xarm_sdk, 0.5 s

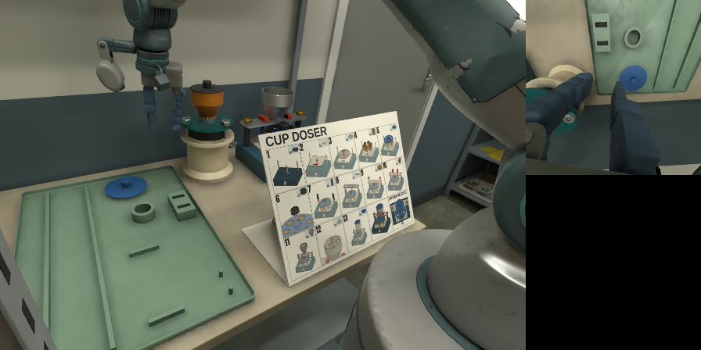R 691 213 206, 11 3 -99, 34 94 6, 33. Base. Camera 4 380 483, 70 -50 -50, -54 -84 8
arm.set_servo_cartesian([690.9, 212.8, 206.1, 176.5, 5.3, 160.0])
arm.set_gripper_position(315)
base.move(0.0, 0.0, 0.0)

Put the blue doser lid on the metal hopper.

arm.set_servo_cartesian([760.4, 299.2, 141.2, 174.7, 5.4, 162.0])
base.move(0.0, 0.2, 0.0)
